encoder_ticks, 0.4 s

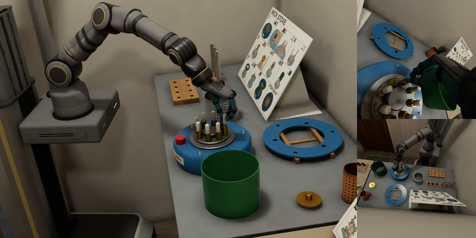R joints 2 44 -37 71 44 40 -29, 611 -231 133, 0 1 -100, 94 -34 0, 2, tips 12 33 104, 19 44 105, 6 51 106. Torso joints 487. Base. Camera 693 -1377 734, -16 87 -46, 99 13 -10
2073,2544,1623,2854,2551,2503,1713,2,12,33,104,19,44,105,6,51,106,487,0,0,2048

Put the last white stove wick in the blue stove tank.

2078,2551,1636,2868,2560,2481,1700,1,12,31,104,19,45,105,6,52,106,487,0,0,2048
